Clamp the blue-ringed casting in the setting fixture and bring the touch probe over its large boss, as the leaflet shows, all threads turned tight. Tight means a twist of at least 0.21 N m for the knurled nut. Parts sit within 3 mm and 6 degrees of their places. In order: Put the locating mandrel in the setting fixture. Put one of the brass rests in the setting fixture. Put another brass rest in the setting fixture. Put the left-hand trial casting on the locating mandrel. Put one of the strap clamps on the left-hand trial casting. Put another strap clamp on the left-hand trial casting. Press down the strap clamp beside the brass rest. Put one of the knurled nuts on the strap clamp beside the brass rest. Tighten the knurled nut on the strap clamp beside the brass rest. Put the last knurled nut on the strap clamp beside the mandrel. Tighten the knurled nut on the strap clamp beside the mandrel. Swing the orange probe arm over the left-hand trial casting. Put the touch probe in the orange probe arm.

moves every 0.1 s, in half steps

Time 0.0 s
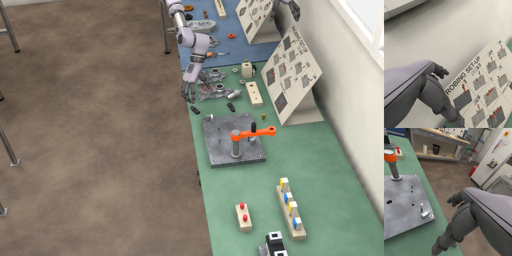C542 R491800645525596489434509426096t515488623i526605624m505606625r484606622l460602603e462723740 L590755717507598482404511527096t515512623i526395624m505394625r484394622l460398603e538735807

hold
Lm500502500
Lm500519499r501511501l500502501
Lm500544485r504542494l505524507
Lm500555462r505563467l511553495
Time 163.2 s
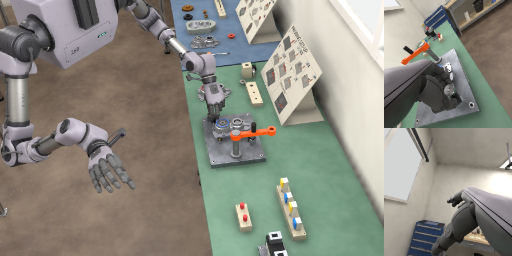C542 R445718443560544433493420441096t515488623i526605624m505606625r484606622l460602603e344748512 L502814625499600500462499592036t515479624i523428625m505428625r489460566l473462559e436733693

L500500500500412497500
L498498499500412497500
L498500496500412497500
L500500497500410497500
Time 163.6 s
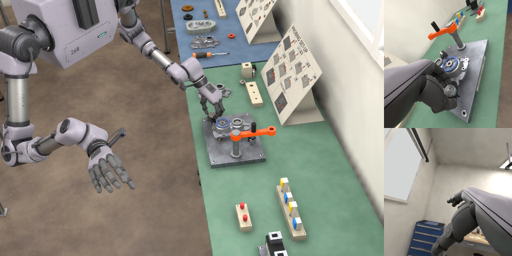C542 R445718443560544433493420441096t515488623i526605624m505606625r484606622l460602603e344748512 L502813625499600499413500549036t515479624i523428625m505428625r489460566l473462559e418741682

L501500498501412498500
L501500498501412498500
L501498498501412498500
L500500500503414500500
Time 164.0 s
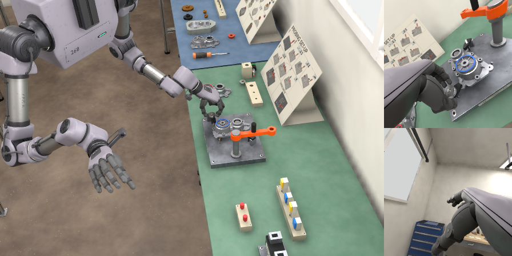C542 R445718443559544433493419441096t515488623i526605624m505606625r484606622l460602603e344748512 L502813625500600499401500486036t515479624i523428625m505428625r489460566l473462559e410749665

L501500498503432500500
L501498498503452500500
L500498500503476500500
L500500500
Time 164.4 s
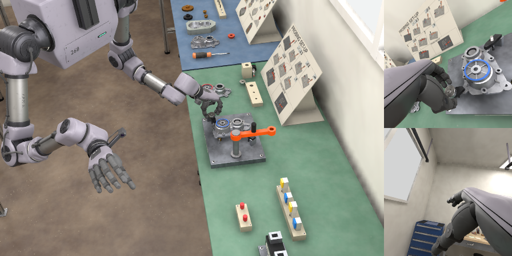C542 R445718443559544433493419441096t515488623i526605624m505606625r484606622l460602603e344748512 L502813625500600500413500451036t515479624i523428625m505428625r489460566l473462559e410753654

hold
hold
Lt500497500i500502500m500503500
Lt500495500i500505500m500505500
Lt500495500m500505500
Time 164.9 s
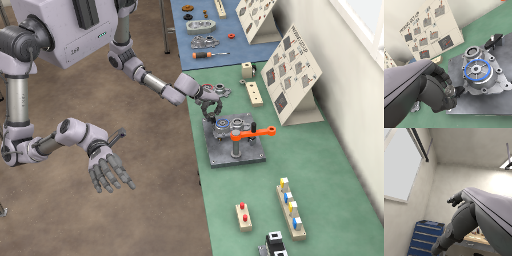C542 R445718443560544433493420441096t515488623i526605624m505606625r484606622l460602603e344748512 L502813625500600500413500451031t515476624i523430625m505430625r489460566l473462559e410753654

Lt500495500i500505500m500505500
Lt500501500i500505500m500505500
Lt500501500i500505500m500505500
Lt500496499i500502499m500501499
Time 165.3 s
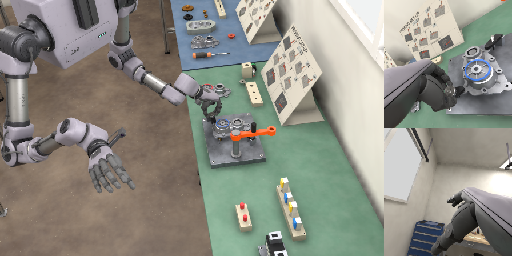C542 R445718443560544433493420441096t515488623i526605624m505606625r484606622l460602603e344748512 L502813625500600500413500451025t515475625i522434626m505435626r489460566l473462559e410753654

Lt501482496i500506498m500506497r500500499l500500499
Lt503471490i499512496m500511495r500500497l500500497
Lt503467487i499516495m500514494
L502500501500512500500r500500497
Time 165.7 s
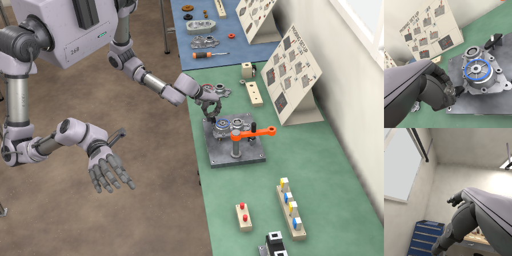C542 R445718443559544433493419441096t515488623i526605624m505606625r484606622l460602603e344748512 L502813625500600500413500451021t515471624i522434625m505436625r489460563l473462557e410753654

L502500501500546500500i499517494m500515493r500500497l500500498
L502500501500578500500l500500498
L502500501500592500500m500515494r500500497l500500498
L501498498498586499500t499469487m500513494r500499497l500499498
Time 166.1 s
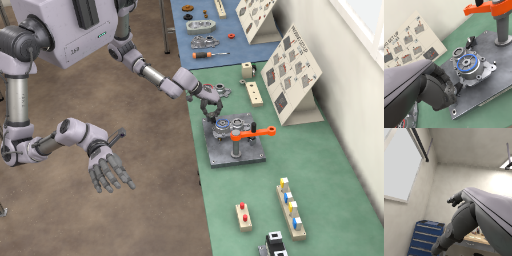C542 R445718444560544433493420441096t515488623i526605624m505606625r484606622l460602603e344748512 L502814626500600501400500498020t517471624i522434625m505439624r489460560l473462554e410748667

L501498496498562499500t500472489m500509496l500499498
L501498493497544500500t501470488i498519494m500509496r500499498l500499498
L501498493497534500500r500499498l500499498
L500500497500494500500
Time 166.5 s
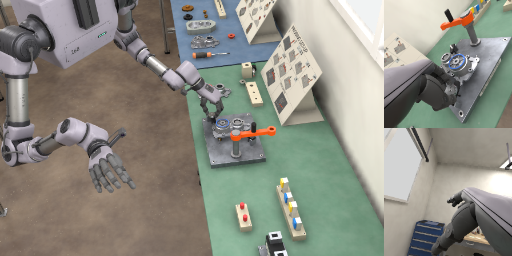C542 R445718444560544433493420441096t515488623i526605624m505606625r484606622l460602603e344748512 L502814626500600501406500534020t517471624i522433626m505439624r488459557l472461552e414744678

Lt500470488r500499499l500499499
hold
hold
hold
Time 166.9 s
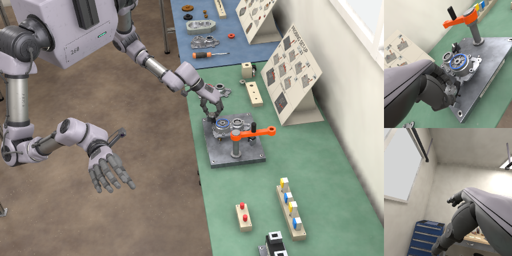C542 R445718443560544433493420441096t515488623i526605624m505606625r484606622l460602603e344748512 L502814626501600501403500526020t515471624i522433625m505438624r488458556l472460551e413745675

L500500497
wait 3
Lt501474490i499517494m500509496
Lt500489497i499507498m500504499
Lt500501500i500499500m500499500
hold
Li500499500
L500500500t500500499i500499500m500499500
Lt500501500i500498500m500498500
Lt500506500i500495500m500493500r500501502l500501502
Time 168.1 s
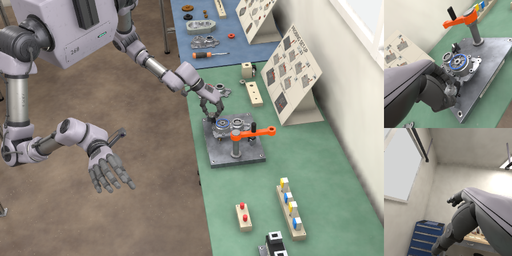C542 R445718443559544433493420441096t515488623i526605624m505606625r484606622l460602603e344748512 L502814626500600501403500526025t515474624i522431626m505436625r488458556l472460551e413745675

Lt500507500m500491500r500501505l500501504
Lt500505500m500493500r500501505l501502505
Li500500499r500501506l500502505
Lt500499501i500501500m500500501r500501505l500501504
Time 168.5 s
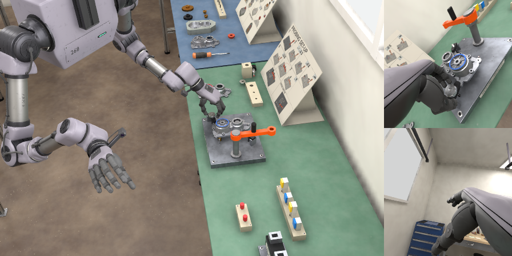C542 R445718443560544433493420441096t515488623i526605624m505606625r484606622l460602603e344748512 L502814626500600501403500526038t515480624i523427625m505427625r489459562l473462556e413745675

Lr500501504l500500503
Lt500499500
Lr500500501l500500501
L500500500500498500500
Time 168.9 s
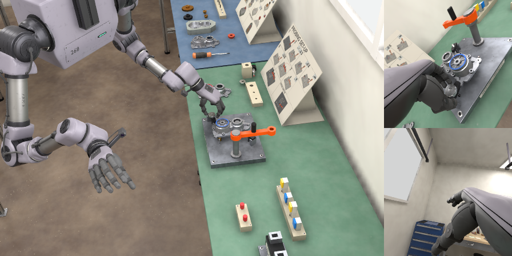C542 R445718443560544433493420441096t515488623i526605624m505606625r484606622l460602603e344748512 L502814626500600501403500526036t515479624i523427626m505428626r489460566l473462559e413745675

L500500497500484500500
L500498494500466500500
L500498494497464500500
L501500496497472500500
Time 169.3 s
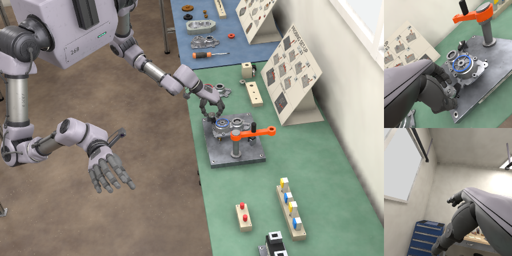C542 R445718443559544433493419441096t515488623i526605624m505606625r484606622l460602603e344748512 L502813625500600499400500505036t515479624i523427626m505428626r489460566l473462559e411747670

L501500498500484500500
hold
hold
hold
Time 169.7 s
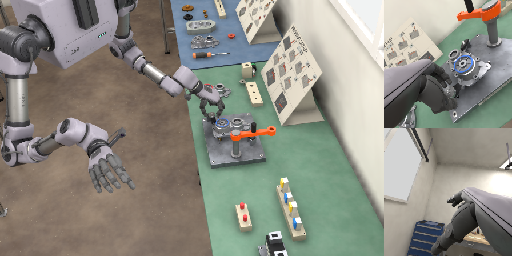C542 R445718443560544433493420441096t515488623i526605624m505606625r484606622l460602603e344748512 L502813624500600500400500500036t515479624i523427626m505428626r489460566l473462559e410748667

L500500500t500498500i500504500m500503500
Lt500495500i499506500m500506500
Li499506500
Lt500496500i499506500m500506500
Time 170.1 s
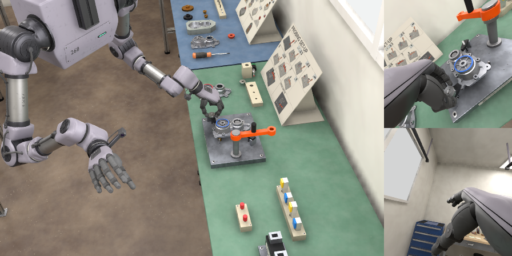C542 R445718443560544433493420441096t515488623i526605624m505606625r484606622l460602603e344748512 L502813624500600500400500500027t515475624i522433626m505433626r489460566l473462559e410748668

Lt500501500i499506500m500506500
Li500502500m500506500
Lt501490498i500505498m500504498
Lt502476493i499510496m500508495r500500497l500500498
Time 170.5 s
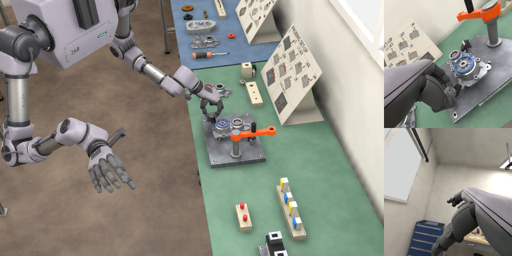C542 R445718443560544433493420441096t515488623i526605624m505606625r484606622l460602603e344748512 L503813624500600500400500500024t515475624i522436625m505436626r489460566l473462559e410748668

Lt503466487i499516494m500514492
Lt503468488r500500497l500500497
Li499517494m500515493r500500497
Ll500500498
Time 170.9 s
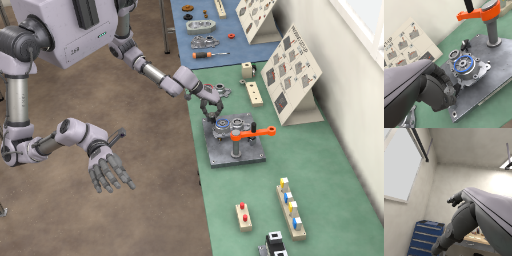C542 R445718443559544433493419441096t515488623i526605624m505606625r484606622l460602603e344748512 L502813624500600500400500500021t516472624i522436625m505436625r489460561l473462556e410748667

L500500500500506500500r500500497l500500498
L500500500500520500500
L502498501500532500500t502470488r500499497l500500498
L500500500500538500500
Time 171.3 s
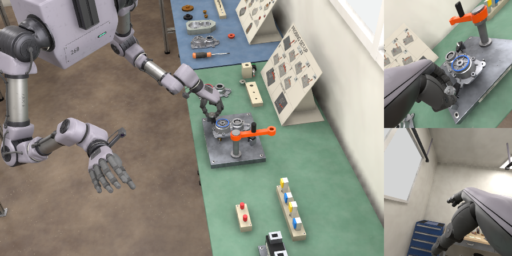C542 R445718443560544433493420441096t515488623i526605624m505606625r484606622l460602603e344748512 L502813625500600500401500516021t517472624i522436625m505437625r488459558l473462554e411747671

L500500500500538500500m500514494r500499498l500499498
L501498498500538500500
L500498497500538500500t501470488r500499499l500499498
L500498497500538500500
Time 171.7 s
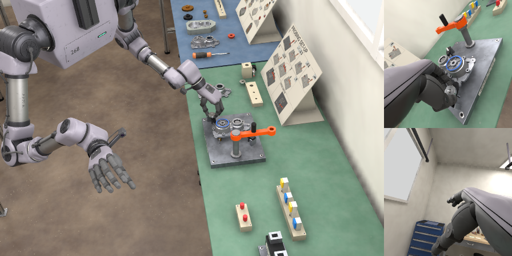C542 R445718444560544433493420441096t515488623i526605624m505606625r484606622l460602603e344748512 L502813625500600501410500543020t518472624i522436625m505438624r488458557l473461552e415743679

L500498497498532499500
Lt497470488i499518494r500499499l500499499
L498498496499506502500
hold
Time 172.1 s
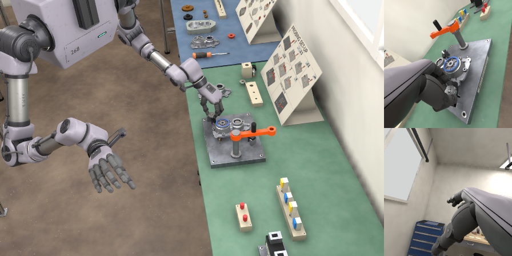C542 R445718444560544433493420441096t515488623i526605624m505606625r484606622l460602603e344748512 L503813625500600500415500553020t519472624i522436625m505438625r488457556l472460551e418741682

hold
L498500499500500500500
Lt496470488m500512495
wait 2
L500500500500500500500
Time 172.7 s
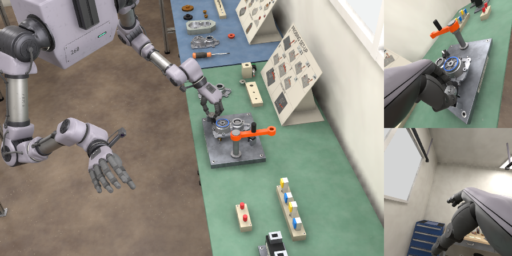C542 R445718443560544433493420441096t515488623i526605624m505606625r484606622l460602603e344748512 L503813625500600500415500552020t517472624i522435626m505438625r488457556l472460551e418741683

hold
Lt496470488
hold
Lt497476492i499515495m500510496
Lt499491498i500506499m500504499
Lt501500500i500499500m500499500
Lt501500500
Lt500500499m500499500
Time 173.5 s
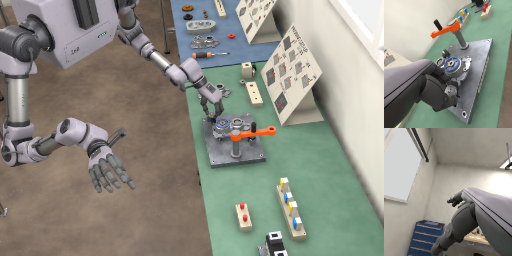C542 R445718443559544433493420441096t515488623i526605624m505606625r484606622l460602603e344748512 L503813625500600500415500552024t518474624i522433626m505436625r488457556l472460551e418741683

Lt499500500i500499500m500499500
Lt499502500i500498500m500498500
Lt499505500i501494500m500492500r500501502l500501502
Lt498507500m500490500r500502506l500501504
Lt498503500m500493500r500503507l500501504
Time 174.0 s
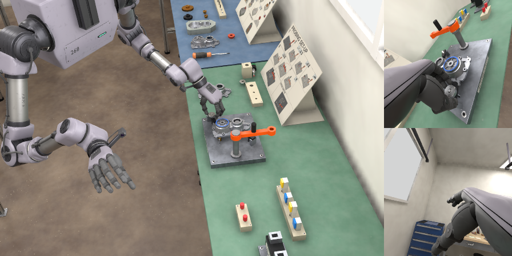C542 R445718443559544433493420441096t515488623i526605624m505606625r484606622l460602603e344748512 L503813625500600500415500552037t516480624i523428626m505427625r488459559l473461553e418741683

Lm500498500r500502506l500501505
Lm500501500r500501505l500501505
hold
hold
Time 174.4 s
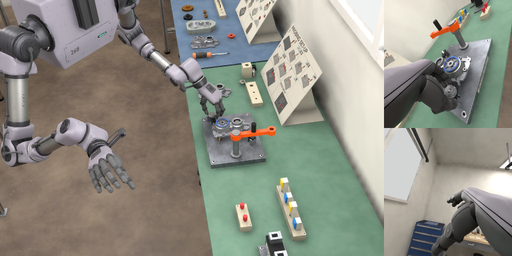C542 R445718443559544433493420441096t515488623i526605624m505606625r484606622l460602603e344748512 L503813625500600500415500552037t515479624i523427626m505427625r489460565l473462559e418741683

L500484497500502500500l500500501
L498468496
L500458497
L501456498
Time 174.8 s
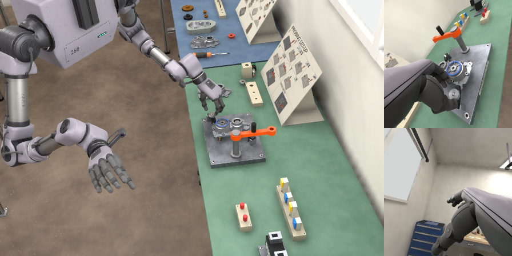C542 R445718443560544433493420441096t515488623i526605624m505606625r484606622l460602603e344748512 L502806624500600500415500553037t515479624i523427626m505427625r489460566l473462559e419739686

L500464500
L500474500
hold
L500496500
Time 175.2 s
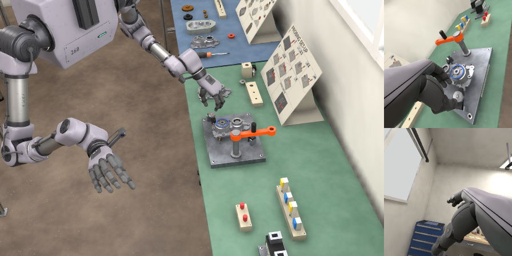C542 R445718443560544433493419441096t515488623i526605624m505606625r484606622l460602603e344748512 L502802624500600500415500553037t515479624i523427626m505427625r489460566l473462559e421737689

hold
L500500500
hold
B500507500
B500520500
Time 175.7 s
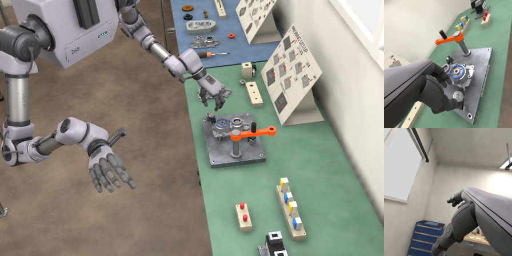C542 R446717444559544433493419441096t515488623i526605624m505606625r484606622l460602603e344748513 L503802625500600500415500553037t515479624i523427626m505427625r489460566l473462559e422737690

B500534501
B500546501
B499555501
B499560501
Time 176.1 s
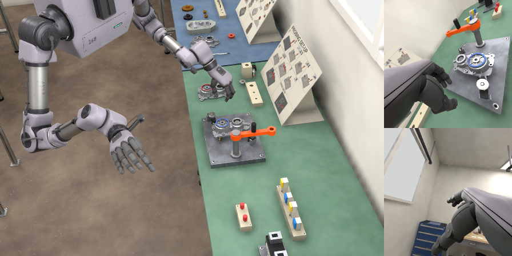C542 R459718461560544433493420441096t515488623i526605624m505606625r484606622l460602603e356748527 L516802642500600500415500553037t515479624i523427626m505427625r489460566l473462559e433737704

B500561501
B500559501
B500553501
B500544500
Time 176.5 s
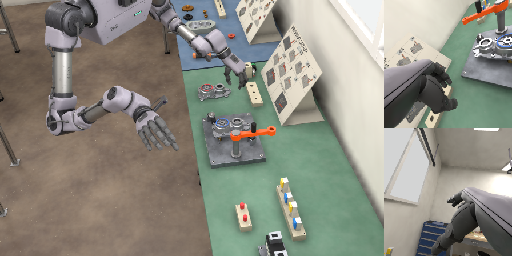C542 R475718481560544433493420441096t515488623i526605624m505606625r484606622l460602603e372748547 L532802663500600500415500553037t515479624i523427626m505427625r489460566l473462559e448737725

B500533500
B500518500
hold
hold
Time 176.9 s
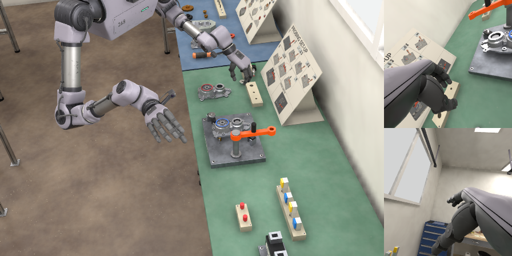C542 R479718486560544433493419441096t515488623i526605624m505606625r484606622l460602603e378748555 L536802668500600500415500553037t515479624i523427626m505427625r489460566l473462559e454736732

hold
hold
hold
hold
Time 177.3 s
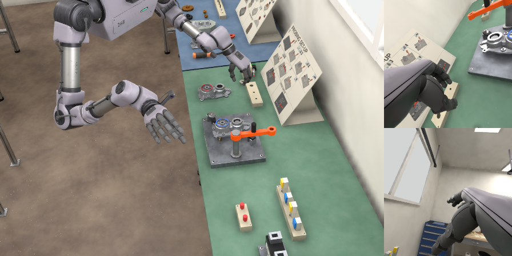C542 R479718486560544433493420441096t515488623i526605624m505606625r484606622l460602603e378748554 L536802667500600500415500553037t515479624i523427626m505427625r489460566l473462559e454737732

L502500504509510502500
L505502512519520506500
L508502518529532509500
L509504523538542512500
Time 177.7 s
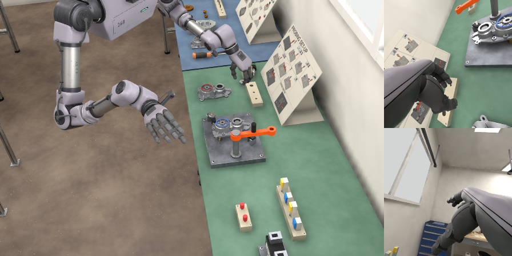C542 R479718486560544433493419441096t515488623i526605624m505606625r484606622l460602603e378748554 L537802671497599517426486566037t515479624i523427626m505427625r489460566l473462559e459737732

L509504526539548516500
L508506528535550517500
L508508531531554519500
L508510531528556522500
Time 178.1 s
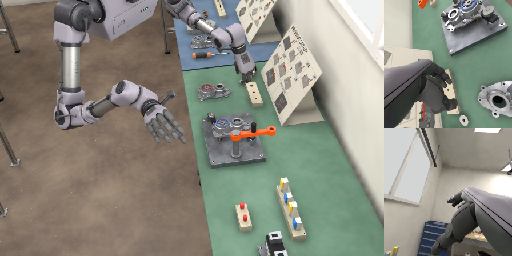C542 R479718486560544433493419441096t515488623i526605624m505606625r484606622l460602603e378748554 L538804679497590543460460582037t515479624i523427626m505427625r489460566l473462559e470738730

L508508531522556524500
L508510531516556524500
L507512535512558526500
L508514533506558527500
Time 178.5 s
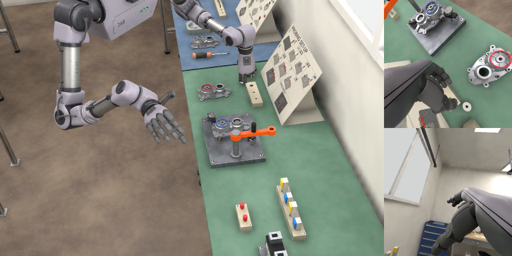C542 R479718486560544433493419441096t515488623i526605624m505606625r484606622l460602603e378748554 L540806686502585553506447584037t515479624i523427626m505427625r489460566l473462559e479738728

L510514535499558528500
L508514536495558527500
L507516538488558526500
L507518538481556525500
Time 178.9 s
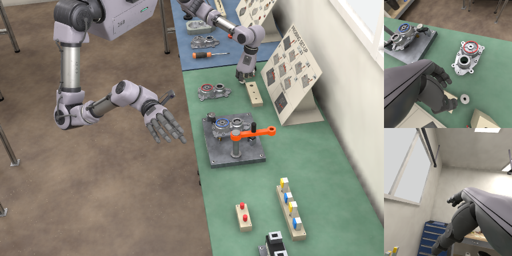C542 R479718486560544433493419441096t515488623i526605624m505606625r484606622l460602603e378748554 L542810694507589546551458575037t515479624i523427626m505427625r489460566l473462559e487735728

L508520539476554524500
L510520538472552523500
L508520539467552519500
L510520540463548518500
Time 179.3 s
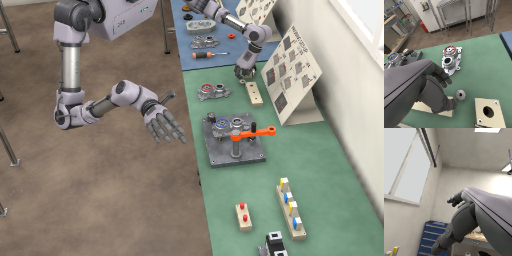C542 R479718486560544433493420441096t515488623i526605624m505606625r484606622l460602603e378748554 L544814701505597522582483555037t515479624i523427626m505427625r489460566l473462559e494732727

L510518535466540515500
L508514528470532511500
L503510518479522506500
L502506510487514502500
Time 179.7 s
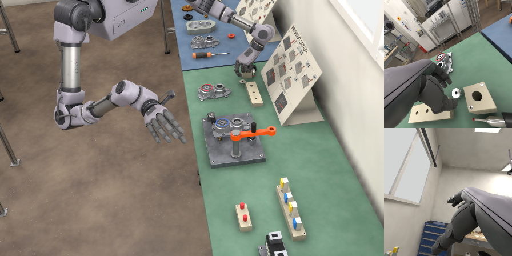C542 R479718486560544433493420441096t515488623i526605624m505606625r484606622l460602603e378748554 L545817706501600502592499538037t515479624i523427626m505427625r489460566l473462559e499732724

L502504504
hold
L500500500500500500500
hold
L498502499
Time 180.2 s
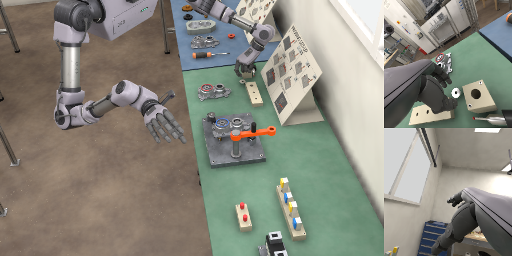C542 R479718486560544433493420441096t515488623i526605624m505606625r484606622l460602603e378748554 L545817706500600500593500536037t515479624i523427626m505427625r489460566l473462559e500732724

L493518496
L487534494
L485542493
L490540494
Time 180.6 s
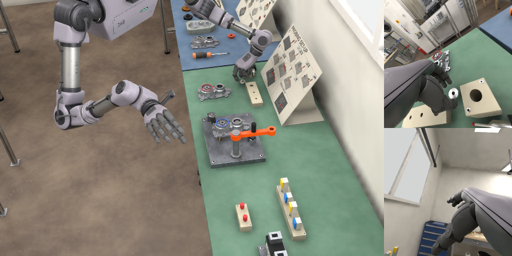C542 R479718486560544433493419441096t515488623i526605624m505606625r484606622l460602603e378748554 L542825705500600500593500537037t515479624i523427626m505427625r489460566l473462559e498736720

L495532496
L500524500
L502512501
L500504500
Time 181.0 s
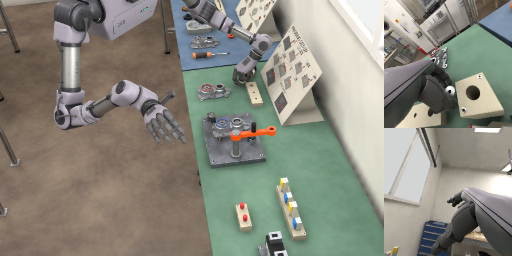C542 R479718486560544433493420441096t515488623i526605624m505606625r484606622l460602603e378748554 L542829705500600500593500537037t515479624i523427626m505427625r489460566l473462559e499738715

hold
hold
Lt500499500i500504499m500502500
Lt500496500i499507499m500505500
Lm500505500
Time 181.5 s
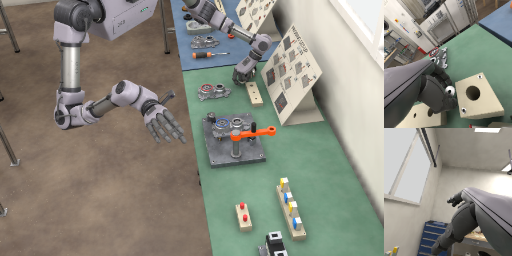C542 R479718486560544433493420441096t515488623i526605624m505606625r484606622l460602603e378748554 L542829705500600500593500536033t515478624i522431625m505429625r489460566l473462559e499739715

Lt500496500i500504500m500505500
Lt500496500i500504500m500505500
Lm500505500
Lt500501500i500499500m500505500
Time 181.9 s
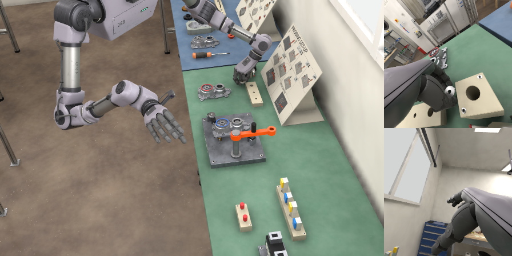C542 R479718486560544433493420441096t515488623i526605624m505606625r484606622l460602603e378748554 L542829705500600500593500536025t515475624i522435625m505435626r489460566l473462559e499739715

Lt500499500i500501500m500501500
Lt500491498i500504499m500503498r500500499l500500499
Lt501483496i499507498m500505497r500500497l500500497
Lt500490498i500504499m500503498
